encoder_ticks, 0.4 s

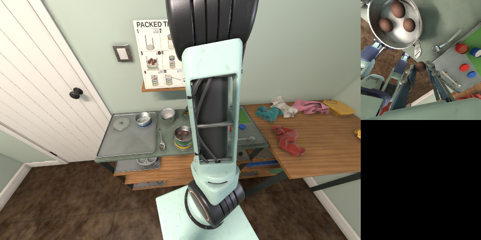R joints -13 18 -35 131 -2 39 -65, 322 -157 125, -14 -16 -98, 71 -70 1, 32. Torso joints 354. Base. Head -20 48. Camera -6 108 689, 63 -23 -74, -34 -94 0
1902,2248,1649,3538,2021,2491,1313,32,354,0,0,2048,1820,2595

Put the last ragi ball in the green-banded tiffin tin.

1760,2171,1662,3552,2009,2586,1578,28,354,0,0,2048,1821,2595
